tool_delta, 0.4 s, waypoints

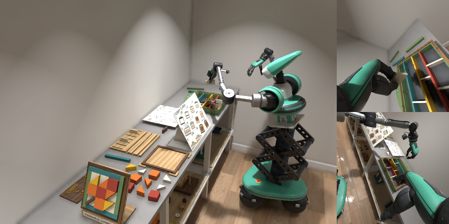R 775 783 2395, 1 100 0, -98 1 -21, 96, tips 15 -12 123, 21 106 124, 4 106 125, -13 107 122, -28 104 102. L 373 839 2375, -33 94 12, -15 7 -99, 3, tips 15 -37 124, 24 -55 126, 6 -55 125, -10 -43 56, -22 -42 51. Base. Camera 1089, 0 43 90, 100 0 0

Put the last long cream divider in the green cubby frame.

R500500500t500500500i500500500m500500500r500500500l500500500 L516396609511477527497t502491498i499505498m500503498r500500500l500500500 B500500500
